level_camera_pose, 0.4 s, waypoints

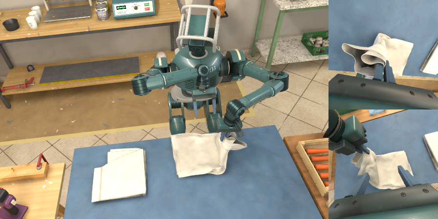R 142 1005 946, 6 81 -58, -99 0 -10, 80. L 220 1075 834, -17 98 -1, -98 -17 -11, 4. Base. Camera 1289, -4 72 70, 100 6 0
R535751486506581442401500490080 L555769459483598499402483489004 B500500500

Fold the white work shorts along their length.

L556769461483599499402483490000 B511494500
